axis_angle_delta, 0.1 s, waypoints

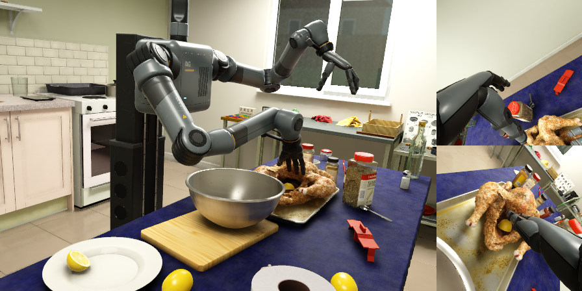R 465 85 130, 7 -16 -98, 0 99 -16, 29, tips 64 99 76, 33 141 98, 6 148 107, -21 136 105. L 570 235 445, 0 0 -100, -100 0 0, 96, tips 17 13 122, 29 -106 123, 6 -107 125, -18 -107 121. Base. Camera 746 -1129 509, -41 89 -22, 90 43 6

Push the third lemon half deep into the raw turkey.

right position: 0.1 0.0 -0.1; gripper: 2.0; thumb: -0.5 -0.2 0.5; index: -0.1 -0.7 0.7; middle: 0.0 -2.3 1.4; ring: 0.1 -0.6 0.5
left position: 0.0 0.0 0.0
